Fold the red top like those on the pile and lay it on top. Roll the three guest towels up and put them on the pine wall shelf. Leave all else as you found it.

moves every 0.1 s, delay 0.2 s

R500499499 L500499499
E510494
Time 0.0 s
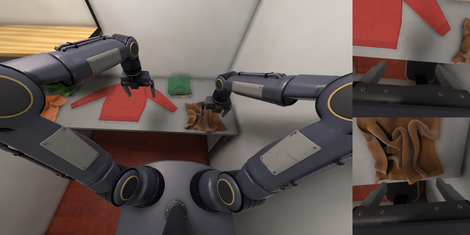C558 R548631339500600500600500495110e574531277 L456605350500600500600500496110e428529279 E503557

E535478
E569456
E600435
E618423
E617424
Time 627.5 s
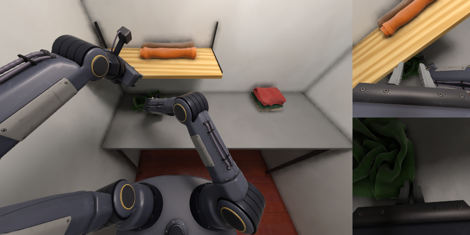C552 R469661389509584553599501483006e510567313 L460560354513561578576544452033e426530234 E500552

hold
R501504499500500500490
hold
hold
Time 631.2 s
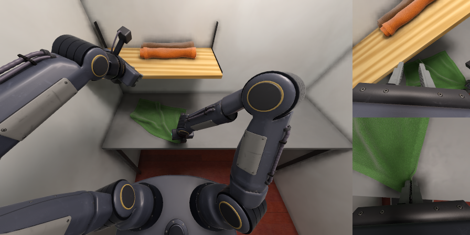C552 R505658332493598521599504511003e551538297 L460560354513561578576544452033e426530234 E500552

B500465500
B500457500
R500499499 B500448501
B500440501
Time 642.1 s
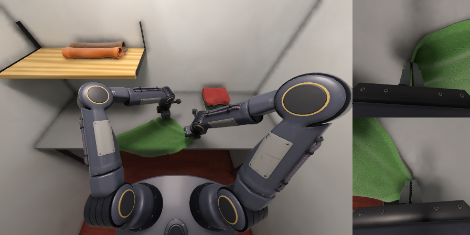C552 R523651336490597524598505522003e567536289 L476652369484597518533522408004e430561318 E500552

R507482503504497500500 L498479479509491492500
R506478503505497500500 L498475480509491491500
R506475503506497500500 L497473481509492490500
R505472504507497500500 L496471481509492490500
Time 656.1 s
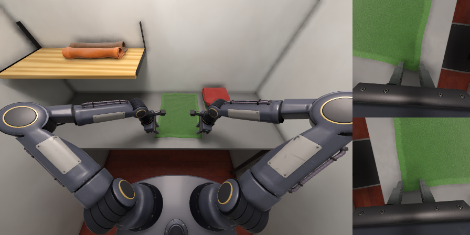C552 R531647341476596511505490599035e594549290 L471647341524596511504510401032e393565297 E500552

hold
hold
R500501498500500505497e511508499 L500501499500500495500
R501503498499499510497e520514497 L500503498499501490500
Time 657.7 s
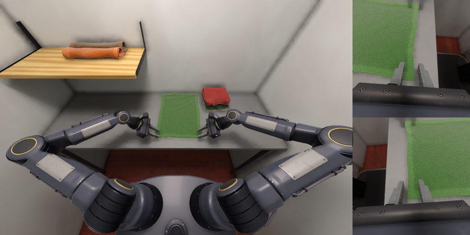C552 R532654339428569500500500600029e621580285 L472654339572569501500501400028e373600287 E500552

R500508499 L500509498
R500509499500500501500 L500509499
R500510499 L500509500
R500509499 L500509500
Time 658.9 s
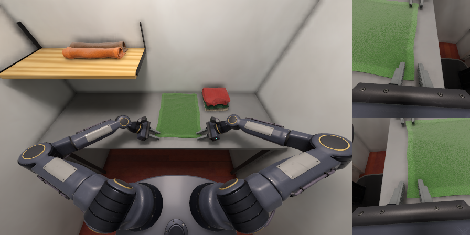C552 R532660339425566500500500600028e624589286 L472660340575566501500501400024e372608287 E500552

hold
hold
hold
hold
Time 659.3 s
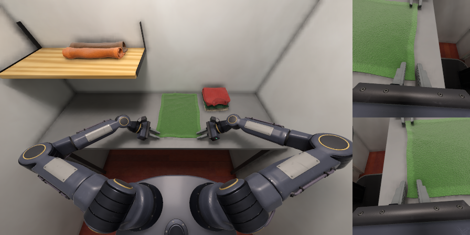C552 R532660340425566501500500600023e624589286 L472660340575566500500501400023e372608287 E500552

R500503498499500499495 L500503499499500501495
R500503499
R500503500499500499490 L500503500499500501490
L500503500
R500503500499500500493 L500503501499500501493
R500503501500500500493 L500503502500500501493
R500503501 L500503502
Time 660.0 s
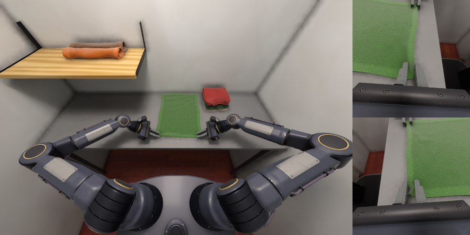C552 R532660340425566501501500600005e623589287 L472660341575566500500500400008e372608287 E500552

hold
R500503501499500499500
hold
hold
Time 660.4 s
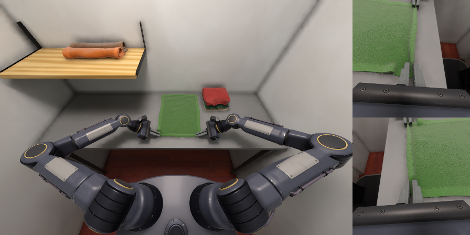C552 R532660341425566501500500600005e623589287 L472660341575566500499501400008e372608288 E500552

R501503500
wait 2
R501496501497503503500 L499495501496497496500
R501488502493506508500 L499488501492493492500e496513491
R501483501489509511500 L500483501489491489500e495513489
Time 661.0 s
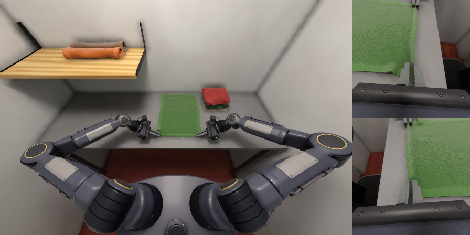C552 R532660341425566500500500600005e624590287 L472660341575566500500500400008e372609288 E500552

R501482500487510511500 L499482499487491490500e495509489
R501485500485510509500 L499485499485490491500
R500489501484510508500 L499489500483489492500
R500493501481511506500 L500493501481489494500
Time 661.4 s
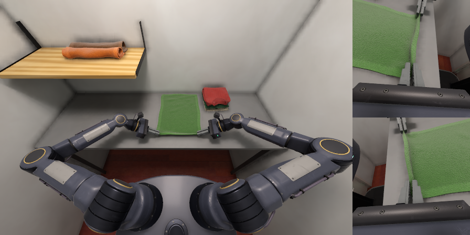C552 R532654341415553500513520597005e626593283 L472654341584554500512480403005e370613283 E500552

R500495501480512505500 L500495501480489495500
R500495501477512504500 L500496500478488496495
R500496500476513504500 L500496500476487496500
R500496500473513503500 L500496500473486497500
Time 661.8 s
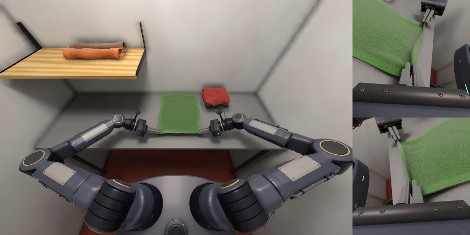C552 R532652342412547500524544586005e626592283 L472652342588547500523456413005e370612282 E500552

R501497500471514503500 L500496500471486497500
R500497500469515503500 L500497500469485497500
R500497500467516503500e495492503 L500497500467484496500e501490504
R500497500465516503500 L499497500465484497500
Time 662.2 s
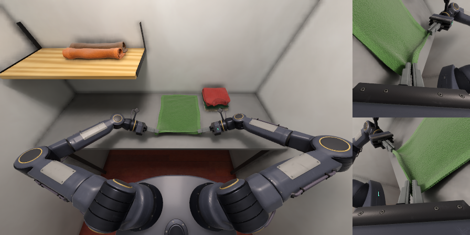C552 R532650342410543500535574557005e624588285 L472650342590543500535426443003e370606283 E500552

R500498501463517503500 L499497500462484497500
R500497501460517503500 L500498500460483498500
R500498500459517503500 L501498500459483498500
R500498500457518502500 L500498500456482498500e507482508
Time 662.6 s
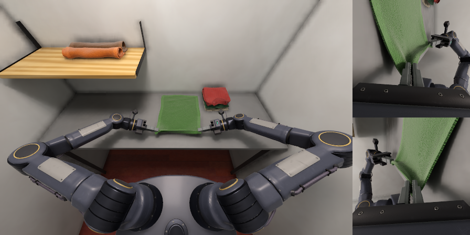C552 R532649343408539500539592497005e621582287 L471649343592539500539408503003e372599285 E500552

R500499499455518502500 L500498500454482498500
R500498500451519501500 L500499500452481499500
R500499500450519501500 L500499501451480499500
R500499500448520501500 L500499501447479500500e512477510
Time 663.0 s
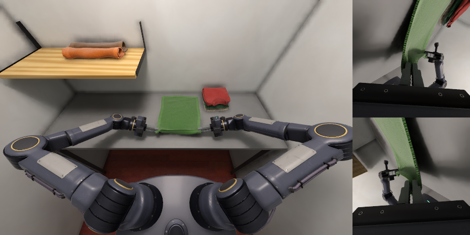C552 R532648343407537500529576442005e616576291 L472648343593537499530425558003e375590288 E500552

R500500500449520501500 L500499500449480500500
R500499500467513500500 L500499499467487500500
R500499499486505500500
R500499498498501500500 L500500499498499500500
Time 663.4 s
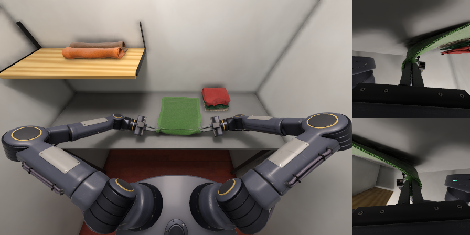C552 R532648343407536500506515401005e610570295 L472648343593536500506485599003e379582291 E500552

hold
hold
L500499499
hold
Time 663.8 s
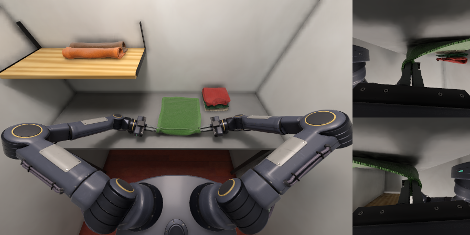C552 R532648343407536500505513401005e610570295 L472648343593536500505487599003e379582291 E500552

hold
L500499499
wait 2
R501499499482507500500e496497502 L501498498481493499500
R501499499465513500500 L501498498463487498500
R501499500457516500500 L501499499455484498500
R501500501458516500500 L501499500456484499500
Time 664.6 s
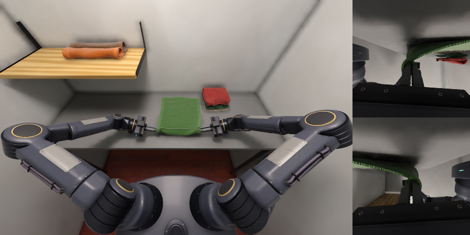C552 R532648343407536500496489401005e608568296 L472648343594535500496512599003e381579293 E500552

R501499500459516500500 L502499500457484499500
R501499500459516500500 L502498499458485499500e511489507
R501499500460515500500 L501499499459485499500
R501500501462515500500 L501499499461486500500
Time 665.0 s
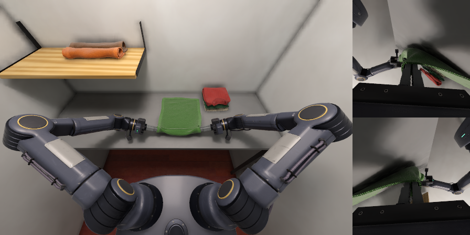C552 R533648344407536500478442422005e603564299 L472648343594533500479561576003e387573296 E500552

R500500500462515500500 L501499499461487500500
R500500500462514500495e492497505 L501499499462487500500
R500499500463514500500 L501500500462487500500
R501499501464514500500 L501500500463487500500
